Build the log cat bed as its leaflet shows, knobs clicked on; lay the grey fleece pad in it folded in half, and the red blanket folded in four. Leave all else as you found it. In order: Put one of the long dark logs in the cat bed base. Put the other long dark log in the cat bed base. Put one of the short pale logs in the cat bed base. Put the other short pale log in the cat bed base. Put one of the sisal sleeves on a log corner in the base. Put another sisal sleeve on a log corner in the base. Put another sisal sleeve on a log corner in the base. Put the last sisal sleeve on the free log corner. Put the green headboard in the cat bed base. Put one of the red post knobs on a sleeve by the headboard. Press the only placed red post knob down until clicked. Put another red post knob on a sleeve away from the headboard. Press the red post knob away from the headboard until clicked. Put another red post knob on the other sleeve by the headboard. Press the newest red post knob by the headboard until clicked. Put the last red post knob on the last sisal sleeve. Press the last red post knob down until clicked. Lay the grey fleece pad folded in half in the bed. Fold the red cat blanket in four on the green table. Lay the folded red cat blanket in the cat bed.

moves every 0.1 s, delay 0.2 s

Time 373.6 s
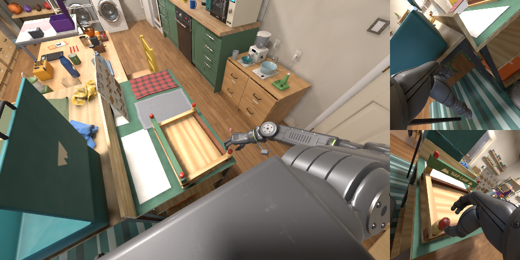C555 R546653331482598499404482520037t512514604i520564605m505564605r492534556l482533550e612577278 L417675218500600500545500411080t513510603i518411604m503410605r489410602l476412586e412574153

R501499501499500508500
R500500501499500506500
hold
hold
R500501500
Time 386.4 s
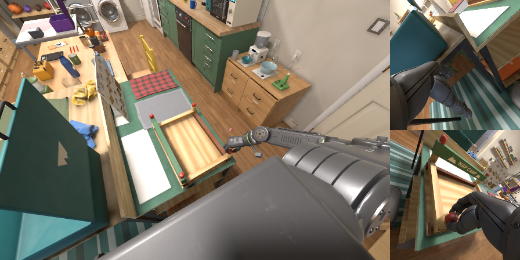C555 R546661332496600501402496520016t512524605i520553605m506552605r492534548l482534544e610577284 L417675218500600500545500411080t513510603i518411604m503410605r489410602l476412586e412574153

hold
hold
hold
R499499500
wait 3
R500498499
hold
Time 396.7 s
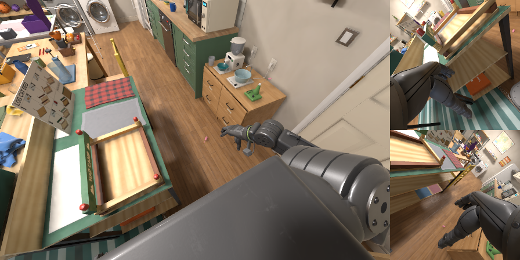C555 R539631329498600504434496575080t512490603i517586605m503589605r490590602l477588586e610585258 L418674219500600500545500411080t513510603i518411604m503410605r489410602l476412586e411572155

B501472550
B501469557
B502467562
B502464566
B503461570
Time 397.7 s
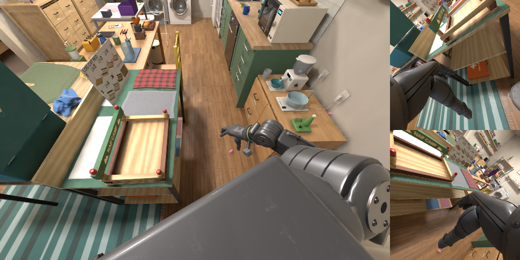C555 R538631329498600503434496575080t512490603i517587605m503589605r490590602l477588586e607585255 L417674218500600500545500411080t513510603i518411604m503410605r489410602l476412586e407571155

B504453587
B504452588
B504452588
B504452587
B504453586
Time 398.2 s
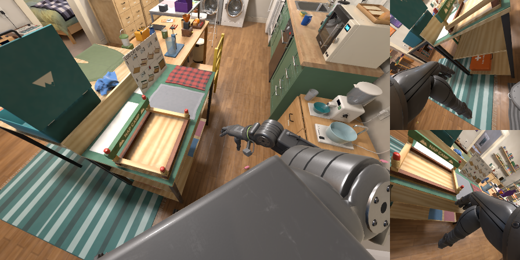C555 R538631329498600503434496575080t512490603i517587605m503589605r490590602l477588586e607585255 L417674219500600500545500411080t513510603i518411604m503410605r489410602l476412586e407571155

B503454585
B503455583
B503456580
B503458576
B503460573
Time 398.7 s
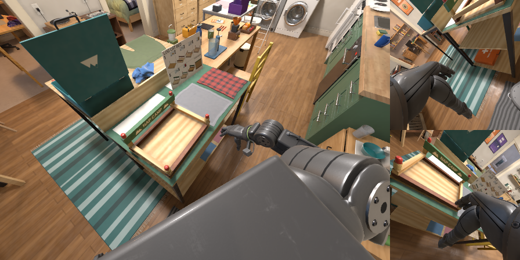C555 R538631329498600503434496575080t512490603i517587605m503589605r490590602l477588586e607585255 L417674218500600500545500411080t513510603i518411604m503410605r489410602l476412586e407571155

B503462569
B502465564
B502468559
B502471554
B501473548
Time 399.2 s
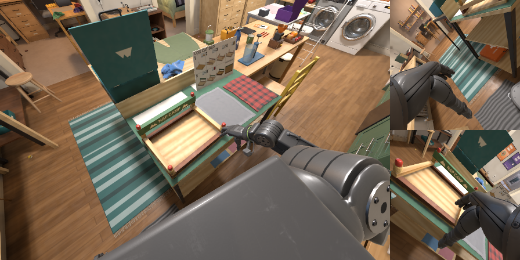C555 R538631329498600503434496575080t512490603i517587605m503589605r490590602l477588586e607585256 L417673218500600500545500411080t513510603i518411604m503410605r489410602l476412586e408571154

B500477542
B500480536
B501484529
B501488522
B500492515
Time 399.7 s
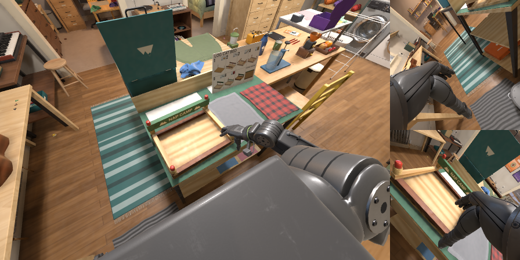C555 R538631329498600503434496575080t512490603i517587605m503589605r490590602l477588586e608585257 L417673218500600500545500411080t513510603i518411604m503410605r489410602l476412586e409571154

B500496508
B500496502
B502488500
B504476500
B506463500
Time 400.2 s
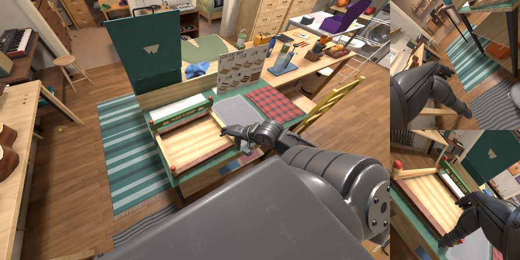C555 R539631329498600503434496575080t512490603i517587605m503589605r490590602l477588586e609585259 L417674219500600500545500411080t513510603i518411604m503410605r489410602l476412586e412571153

B508452500
B509444500
B510441500
B509440499
B509442499
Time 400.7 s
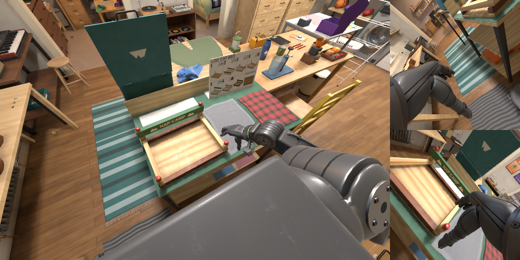C555 R539631329498600503434496575080t512490603i517587605m503589605r490590602l477588586e606584257 L417673219500600500545500411080t513510603i518411604m503410605r489410602l476412586e409572151

B508447500
B508455500
B506465500
B504478500
B501491500
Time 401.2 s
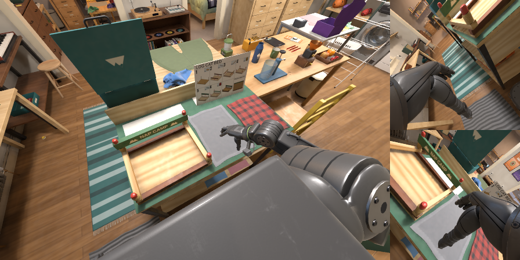C555 R538631329498600503434496575080t512490603i517587605m503589605r490590602l477588586e606585257 L416673218500600500545500411080t513510603i518411604m503410605r489410602l476412586e409571151

hold
hold
hold
hold
hold
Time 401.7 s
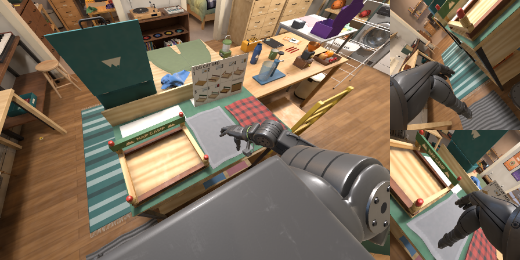C555 R539631329498600503434496575080t512490603i517587605m503589605r490590602l477588586e609585260 L417674219500600500545500411080t513510603i518411604m503410605r489410602l476412586e412571154

hold
hold
hold
hold
hold
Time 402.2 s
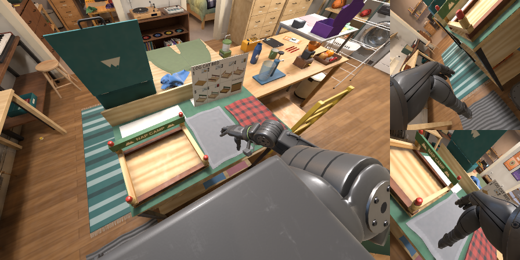C555 R538631329498600503434496575080t512490603i517587605m503589605r490590602l477588586e608585259 L417674218500600500545500411080t513510603i518411604m503410605r489410602l476412586e411571153

hold
hold
hold
hold
hold
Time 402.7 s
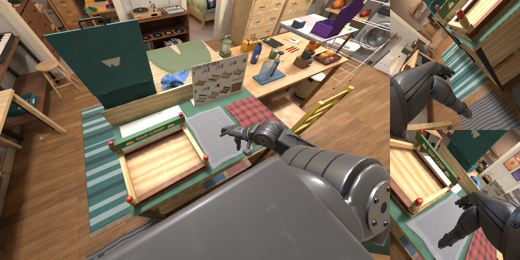C555 R538631329498600503434496575080t512490603i517587605m503589605r490590602l477588586e609585259 L417674218500600500545500411080t513510603i518411604m503410605r489410602l476412586e411571153

hold
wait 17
B500494500
B501482499
B502468499
B502457498
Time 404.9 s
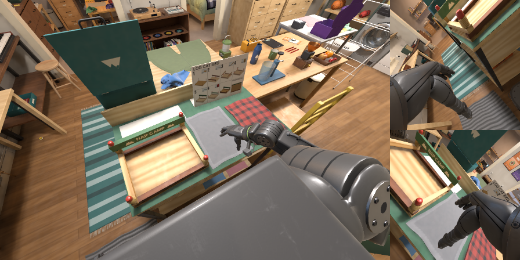C555 R539631329498600503434496575080t512490603i517587605m503589605r490590602l477588586e609585259 L417674219500600500545500411080t513510603i518411604m503410605r489410602l476412586e412571153

B502448498
B503443498
B503441498
B502443498
B502448498
